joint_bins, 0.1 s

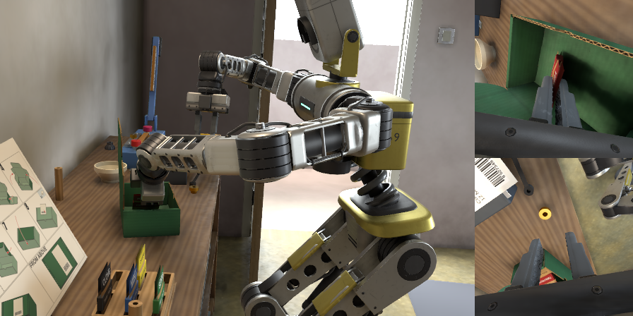R joints 103 75 -87 133 -74 84 -10, 324 -218 858, 9 24 -97, -94 35 0, 30. L joints 87 37 -99 94 -63 42 -135, 479 12 770, 5 -71 -71, -5 70 -71, 6. Torso joints 236. Base. Camera 503 1254 1203, -18 -95 -26, -98 17 5

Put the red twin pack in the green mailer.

128 128 128 128 128 128 128 69 129 128 127 128 129 127 128 13 128 128 128 128
